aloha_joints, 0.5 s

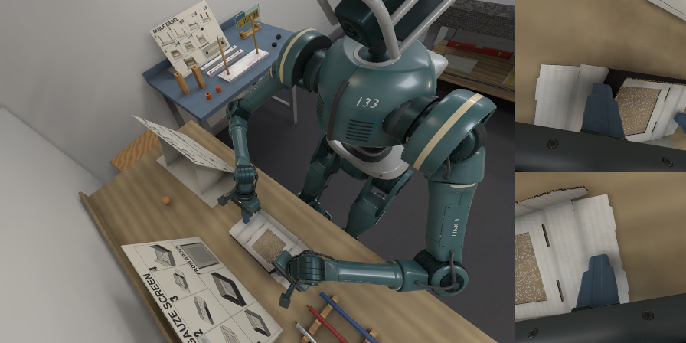R joints 40 36 -66 107 -142 74 56, 447 -107 16, 33 17 -93, 14 -98 -13, 0. L joints 29 33 -42 101 -128 74 52, 470 118 32, 23 -39 -89, 13 -89 43, 0. Torso joints 432. Base. Camera 526 289 846, -24 -53 -81, -78 60 -16
[0.499, 0.575, -0.733, 1.755, -2.237, 1.293, 0.902, 0.00, 0.697, 0.635, -1.157, 1.866, -2.478, 1.290, 0.985, 0.00, 0.432, 0.000, 0.000, 0.000]

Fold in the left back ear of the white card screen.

[0.558, 0.461, -0.784, 1.670, -2.291, 1.305, 0.935, 0.00, 0.685, 0.625, -1.167, 1.835, -2.482, 1.269, 0.979, 0.00, 0.431, 0.000, 0.000, 0.000]
